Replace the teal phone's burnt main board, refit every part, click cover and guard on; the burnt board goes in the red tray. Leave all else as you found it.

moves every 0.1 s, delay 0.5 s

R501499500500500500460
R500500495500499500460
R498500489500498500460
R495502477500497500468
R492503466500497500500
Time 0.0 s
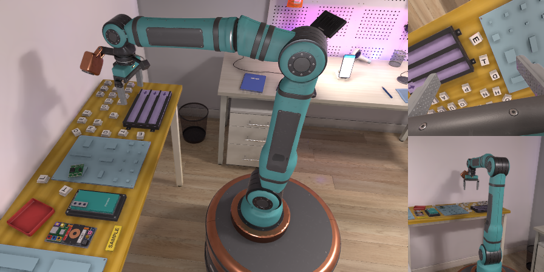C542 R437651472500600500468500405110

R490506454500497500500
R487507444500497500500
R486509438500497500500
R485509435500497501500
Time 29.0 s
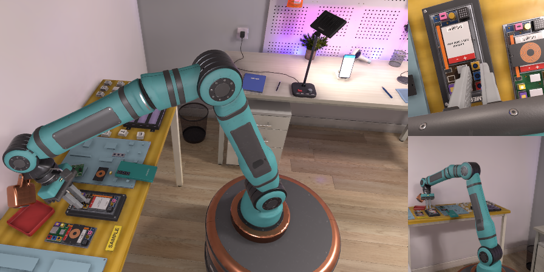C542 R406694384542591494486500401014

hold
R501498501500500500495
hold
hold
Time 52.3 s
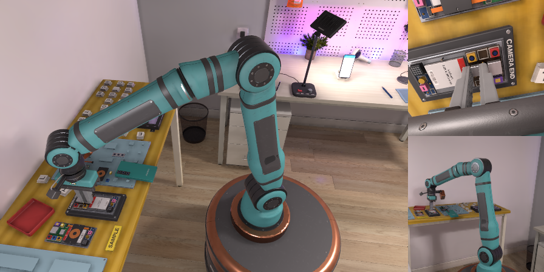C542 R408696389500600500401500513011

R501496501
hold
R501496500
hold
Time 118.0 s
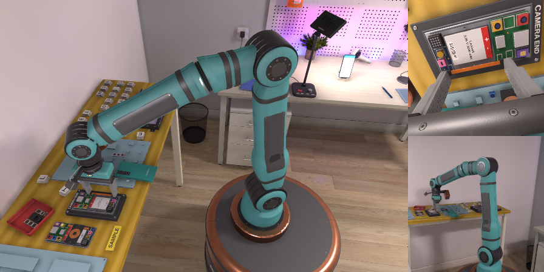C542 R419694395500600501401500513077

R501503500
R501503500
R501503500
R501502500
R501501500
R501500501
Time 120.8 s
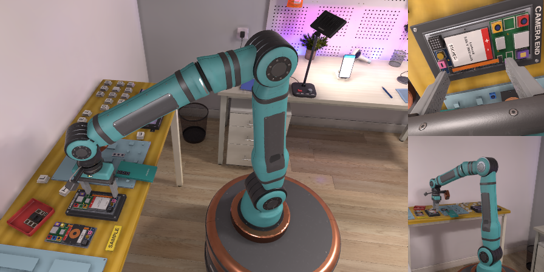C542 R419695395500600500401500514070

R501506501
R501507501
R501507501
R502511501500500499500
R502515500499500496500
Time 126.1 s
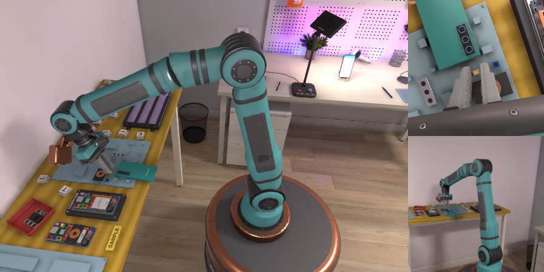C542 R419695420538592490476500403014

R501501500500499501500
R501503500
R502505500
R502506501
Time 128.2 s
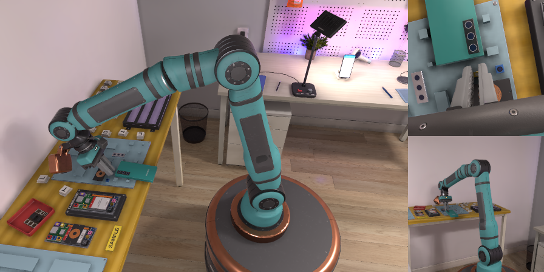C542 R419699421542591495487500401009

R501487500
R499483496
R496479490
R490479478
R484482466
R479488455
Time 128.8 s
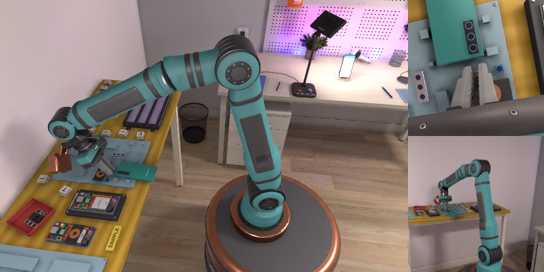C542 R419698421542591495487500401009

R477494449
R478500451
R481503457499501500500
R487507469
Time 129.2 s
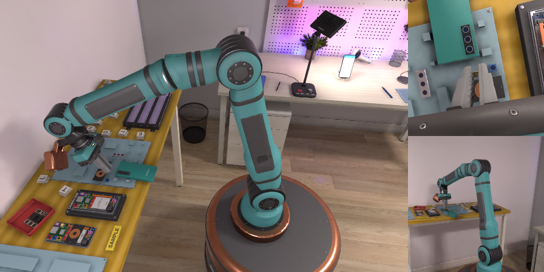C542 R418692418542591495487500401009

R491508479
R496507489
hold
R500500499
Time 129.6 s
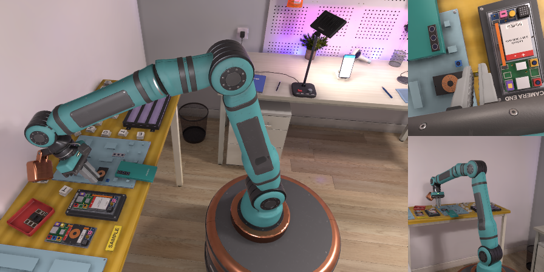C542 R411690403542591495487500401009

hold
hold
R501500501
R501501501
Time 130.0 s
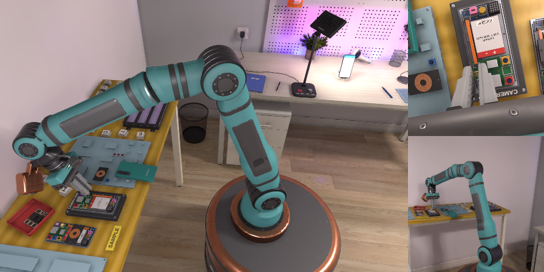C542 R408693395542591494487500401009

R501503501
R501503501
R501503501
R501502501
R501502501
hold
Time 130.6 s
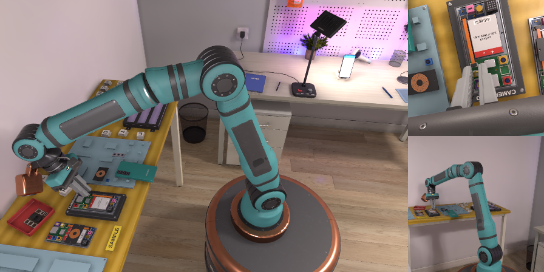C542 R407693394542591494487499401009

hold
hold
R501499500500500500505
hold
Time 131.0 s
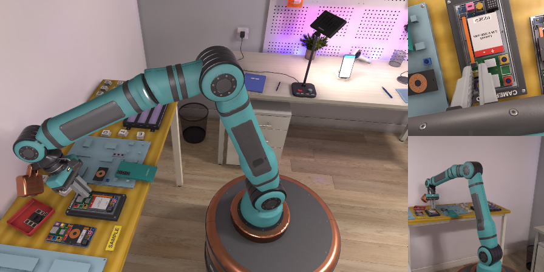C542 R407695394542591494486499401009

hold
R502497500
R502494501
R502490501
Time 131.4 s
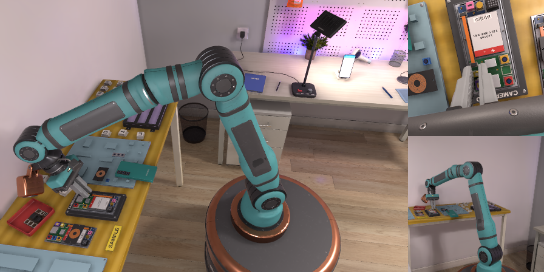C542 R407695394542591494486499401009

R502487502
R506486508
R512487516
R520490529
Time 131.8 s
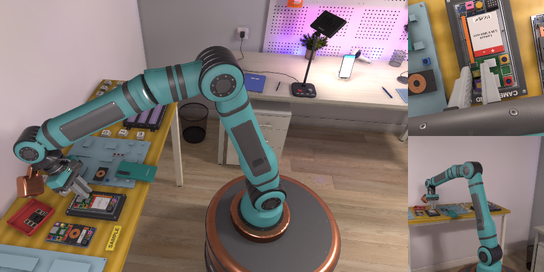C542 R407695394542591494486500401014

R527495538
R529502541
R527509537
R520515527
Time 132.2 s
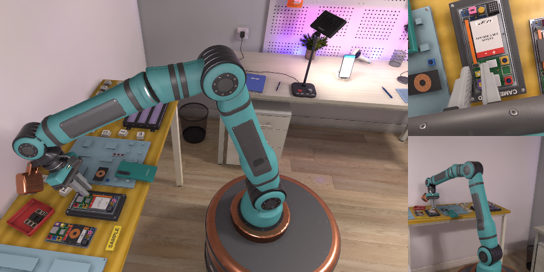C542 R408692395542591494487500401014

R513516517501500500500
R507512508
hold
hold
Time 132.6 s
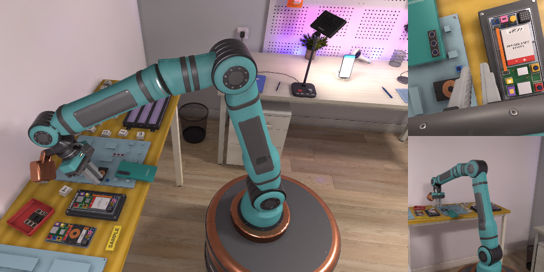C542 R415691407542591494486499401014

R501499501
hold
hold
R501501501
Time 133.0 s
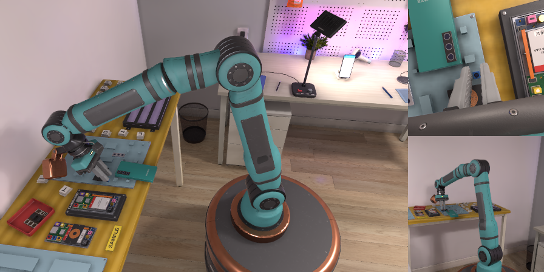C542 R419696412542591494486500401014

R501503501
R501505501
R501506501
R501505501
R501504501
hold
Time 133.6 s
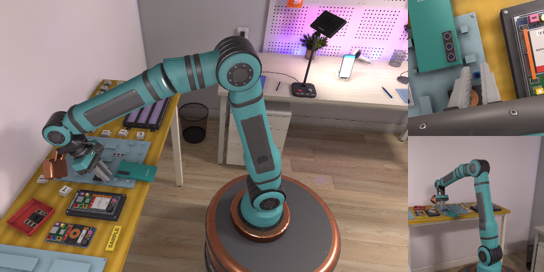C542 R419696412542591494486500401014

hold
hold
hold
R501499500500500500495
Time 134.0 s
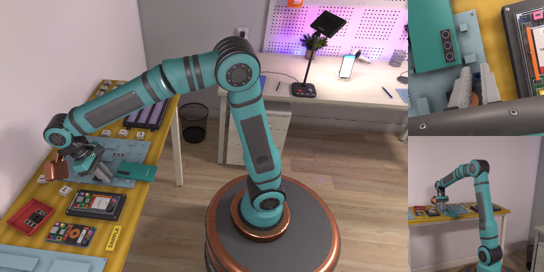C542 R419698413542591494486500401014

hold
hold
hold
R501498500500500501497
R501496501
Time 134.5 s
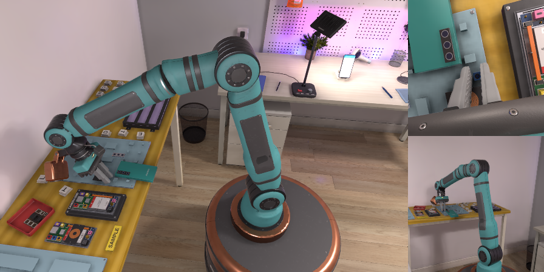C542 R419699413542591494486500401014

R501492501
R501489501
R500484498
R498480493
R493478482
R486480469
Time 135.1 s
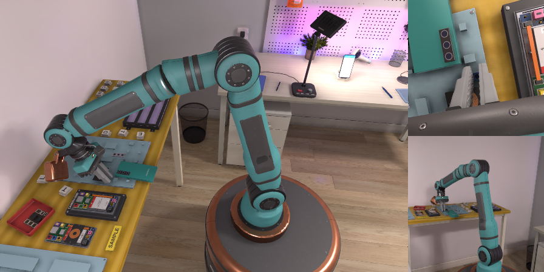C542 R419699412542591494486500401010

R479486456
R475492448
R474497446
R477501451
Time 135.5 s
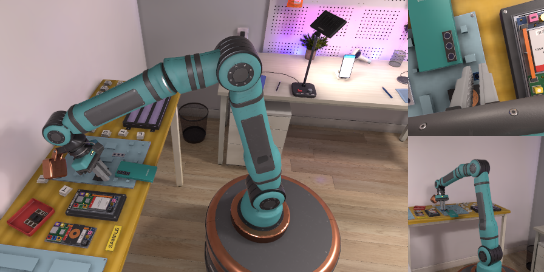C542 R419695412541591494486500401010

R482505461
R488508472
R492507483
R497505491
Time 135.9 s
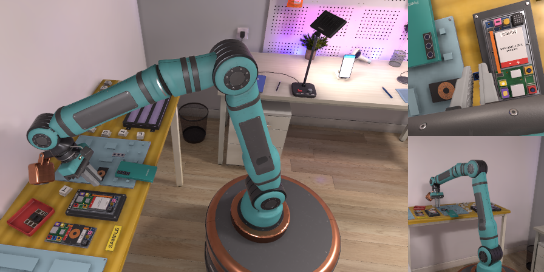C542 R413690400541591495487500401010

hold
hold
hold
R501500501
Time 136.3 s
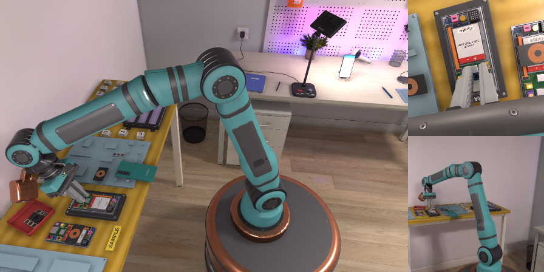C542 R407691386541591495486501401010

R501501501
R501503501
R501503501
R501503501
R501502501
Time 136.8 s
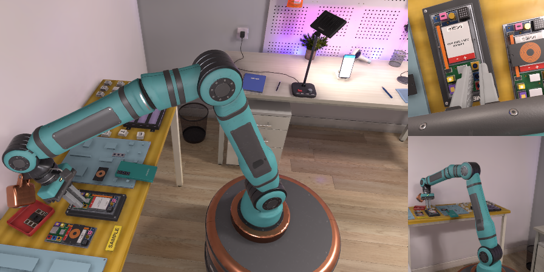C542 R406693384541591495486500401010

R501502501
hold
hold
hold
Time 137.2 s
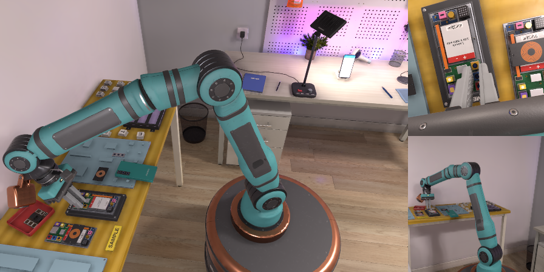C542 R406694384541591494486500401010

R501499500500500500505
hold
hold
hold
